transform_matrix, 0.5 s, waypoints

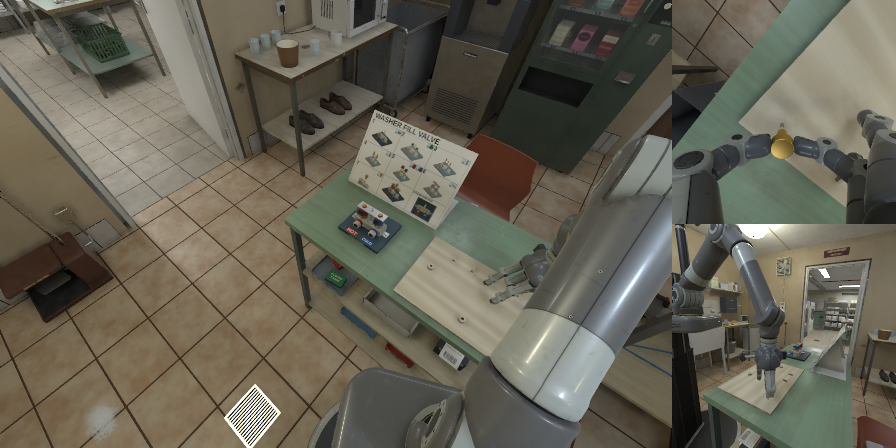R 545 -275 56, 0 0 -100, -26 97 0, 20, tips 0 -25 158, 30 95 176, 0 19 160, -30 95 176. Base. Camera 14 175 878, 61 16 -78, 25 -97 0
matrix: -0.966 -0.258 0.001 0.545 -0.258 0.966 -0.001 -0.275 -0.001 -0.002 -1.000 0.056; gripper: 0.020; thumb: 0.000 -0.025 0.158; index: 0.030 0.095 0.176; middle: 0.000 0.019 0.160; ring: -0.030 0.095 0.176
base: 0.000 0.000 0.000

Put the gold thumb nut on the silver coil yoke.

matrix: -0.786 -0.618 -0.006 0.603 -0.618 0.786 0.014 -0.095 -0.004 0.015 -1.000 0.111; gripper: 0.005; thumb: 0.000 -0.019 0.156; middle: 0.000 0.010 0.156; ring: -0.030 0.094 0.176
